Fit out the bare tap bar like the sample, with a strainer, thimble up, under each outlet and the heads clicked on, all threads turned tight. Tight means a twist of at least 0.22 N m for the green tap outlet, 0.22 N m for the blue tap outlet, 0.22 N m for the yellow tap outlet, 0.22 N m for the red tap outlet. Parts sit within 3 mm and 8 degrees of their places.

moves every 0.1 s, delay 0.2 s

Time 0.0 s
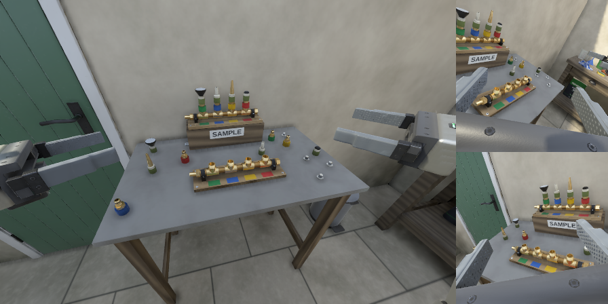C537 R555538317430507571571498570110e592601253 L449541304572507569569483430110e385586220 E490536

hold
R500497500 L500497500
R500491500e500491500 L500491500e500491500
R500483500e499482500 L500483500e500482500
R500477500e501477501 L500476500e499477501
R500474500e504475503 L500474500e497476503
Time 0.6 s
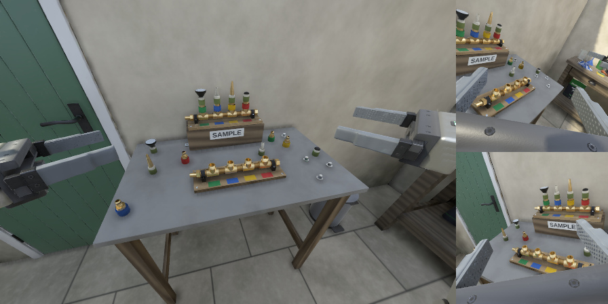C537 R555537317430507571571498570110e592601253 L449540304572507569569483430110e385586220 E490536

R500476500e503477502 L500477500e499477502
R500479500e500480500 L500480500e500480500
R500484500e496483497 L500484500e503483497
R500492500e493490495 L500492500e504490496
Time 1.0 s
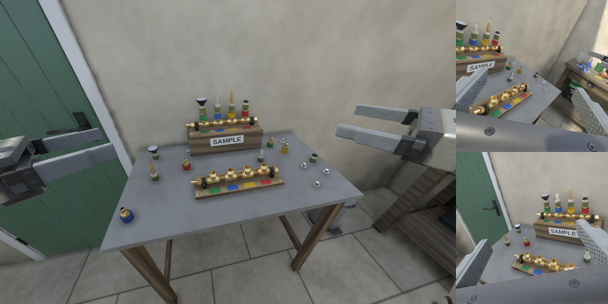C537 R555536317430507571571498570110e593600254 L449539304572507569569483430110e384585221 E490536

L500498500
hold
hold
hold
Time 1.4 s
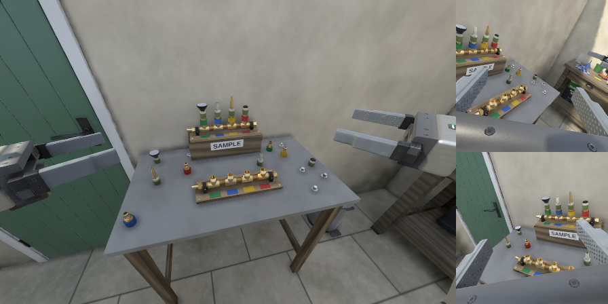C537 R555538317430507571571498570110e591601253 L449541304572507569569483430110e385586219 E490536

R507499514491501500500 L502515507491501505500
R514498529482503500500 L502531513481501510500
R519498537478506499500 L496540516476498513500
R522498537476509498500 L488542514475495514500
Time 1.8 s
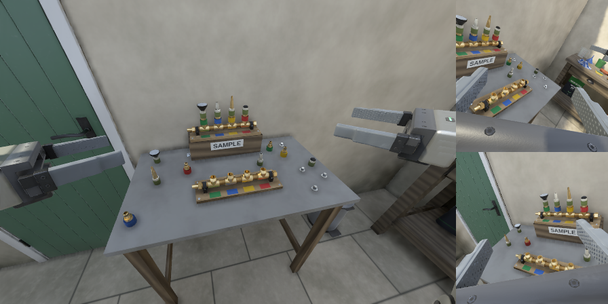C537 R558537323432516571573507568110e599595257 L450548307571521567570479432110e381580223 E490536

R524498536475513496500 L477542512475491515500
R526501534475516494500 L469539510475488516500
R524508528477516492500 L464533506478486515500
R521513522480515491500 L463526503482486513500
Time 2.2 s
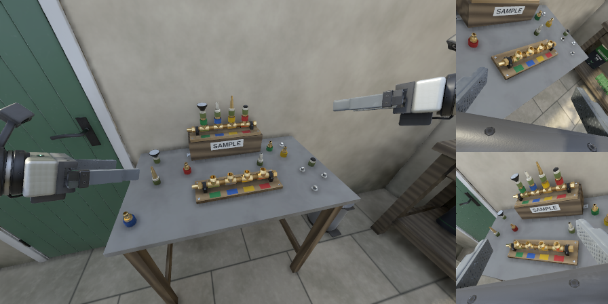C537 R568537339446546570584525548110e616571263 L441566313554560559583473451110e375568229 E490536

R519522516482514488500e515450497 L460523501483485512500
R518537511482512485500e505469504 L454521499483482513500
R516548506482509484500e498490510 L450518495484480513500
R512551500484505486500 L451513492486480512500
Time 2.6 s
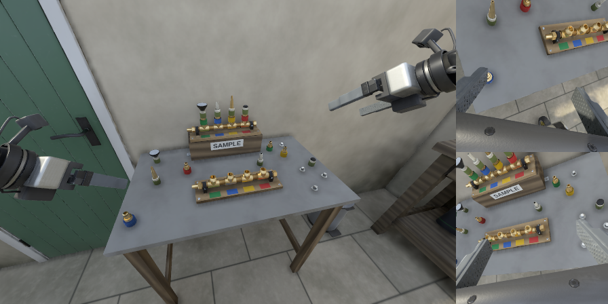C537 R577547346471573561596519523110e622550263 L423576314527582550596481479110e373563232 E490536

R509549494486502488500 L453509490488481511500
R509546489488500490500 L457505489490482510500
R509543487489499492500 L467503490492485508500
R509539486490499493500 L484502495
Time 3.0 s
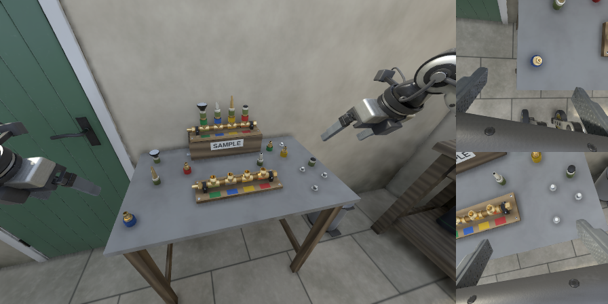C537 R582571344490590543599504515110e622551264 L401581309498593536599498513110e372558231 E490536

R508530488492499495500
R504514493496500498500 L500500500
hold
hold
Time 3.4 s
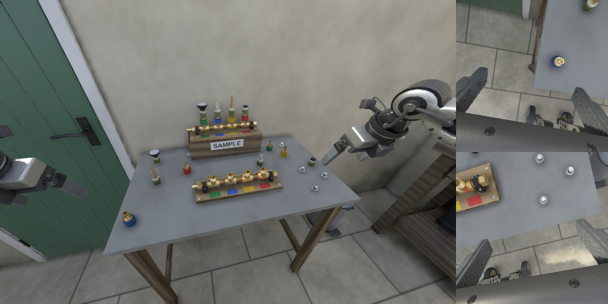C537 R585581340494594534599500516110e623550261 L398581309494594534599500516110e372557231 E490536

hold
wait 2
B500500493
B500500479
R501500500 B500500462
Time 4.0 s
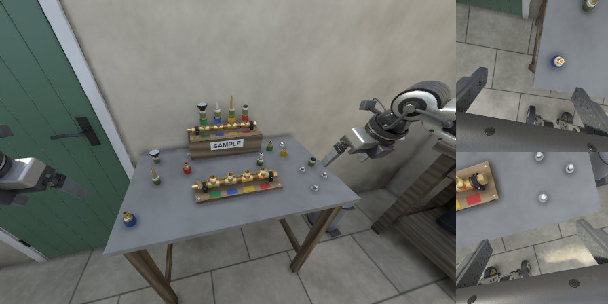C537 R585581340494594534599500516110e623550261 L398581309494594534599500516110e372557231 E490536

L502500501 B500500449
R502500500 B500500439
B500500433
R501500499 B500500431
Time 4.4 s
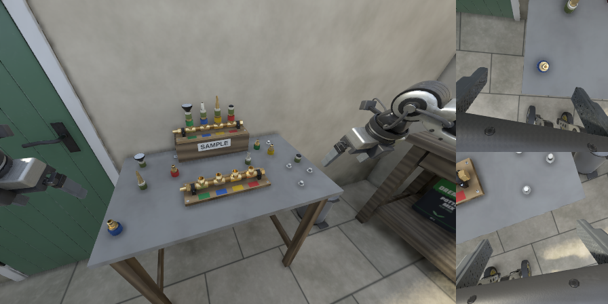C537 R585581340494594534599500516110e624550258 L399581309495594534599500516110e372558234 E490536

B500500434
B500500440
B500500451
R499500500 B500500464
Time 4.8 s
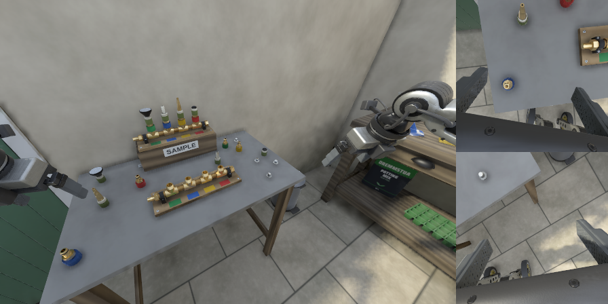C537 R585581339494594534599500516110e624549258 L399581309494594534599500516110e372558234 E490536

B500500480
R499500501 L499500499 B503500494
R498500501 B512500501
B525500501
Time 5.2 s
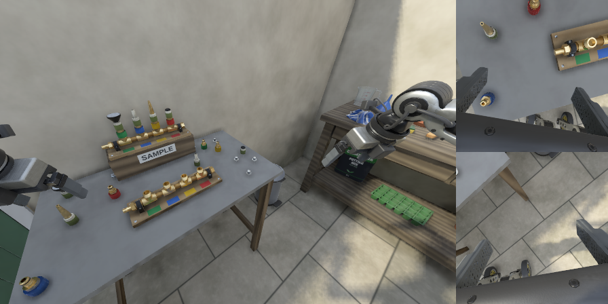C537 R585581340494594534599500516110e623550261 L399581309494594534599500516110e372558231 E490536

L499501502 B538500500
B549500500
R500501501 B557500500
B561500500
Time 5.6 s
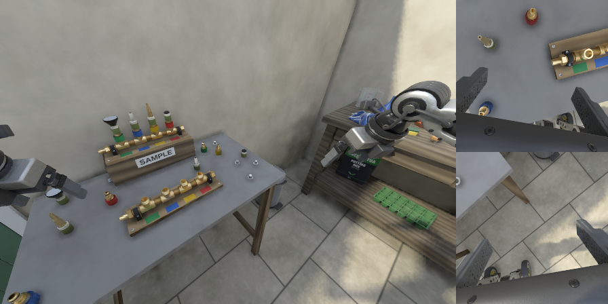C537 R585581340494594534599500516110e623550262 L398581309495594534599500516110e371557231 E490536

B560500500
B556500500
B549500499
B539500500
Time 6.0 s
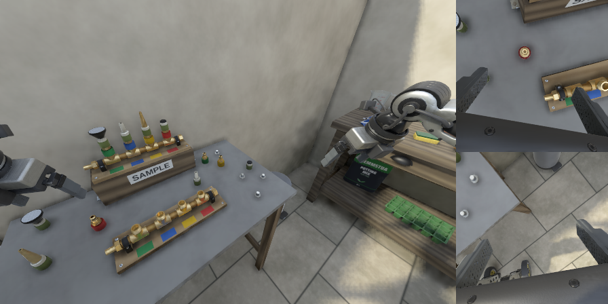C537 R585581339494594534599500516110e623550261 L398581308495594534599500516110e372557230 E490536

B527500500
B513500500
B502500505
B498500517
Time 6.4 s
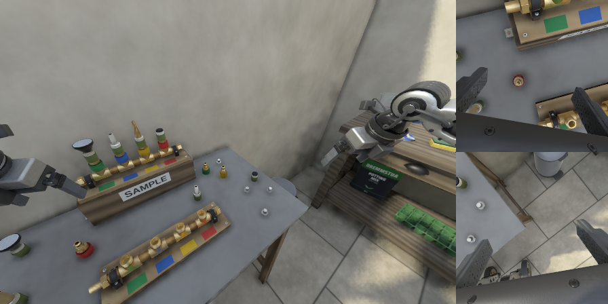C537 R585581339494594534599500516110e623550261 L398581308495594533599500516110e372557230 E490536

B499500533
R498500502 B500500547
L499501500 B501500558
L499500499500499500500 B501500565
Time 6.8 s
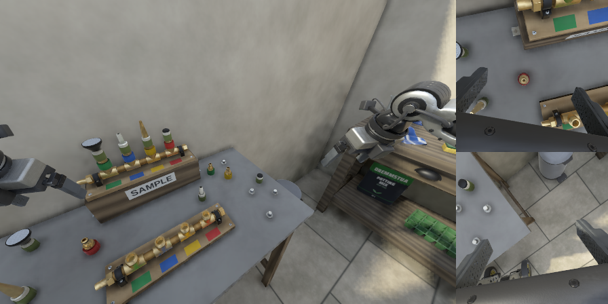C537 R585581340494594534599500516110e622550264 L398581309494594534599500516110e371557228 E490536

B500500570
B500500570
R499500500500499500500 L500500499 B500500567
R500500500 B500500560
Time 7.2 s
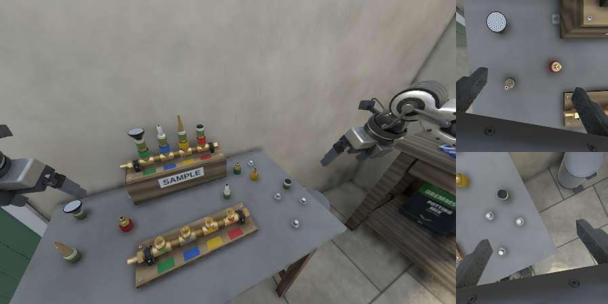C537 R584581340494594534599500516110e623551262 L398581308494594534599500517110e372557230 E490536

R501500500500500500500 L500500500 B500500550
B500500537
L501500501 B500500523
R501500499
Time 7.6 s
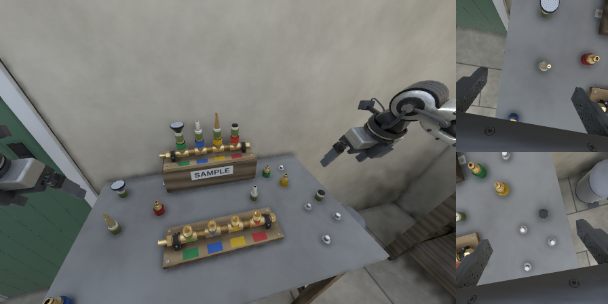C537 R585581340494594534599500516110e622551263 L398581308494594534599500517110e371557229 E490536

L501500501500501500500
hold
R500500500
hold
